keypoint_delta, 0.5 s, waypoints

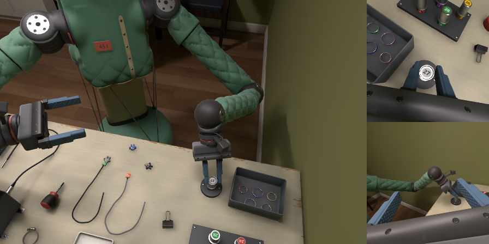R -257 479 404, 93 7 35, 35 -7 -93, 110. L 92 744 369, 8 78 -62, -99 1 -11, 29. Camera 810, 0 78 63, 100 0 0

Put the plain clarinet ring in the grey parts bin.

R500500500500500500500500500 L516457494508499502493499500
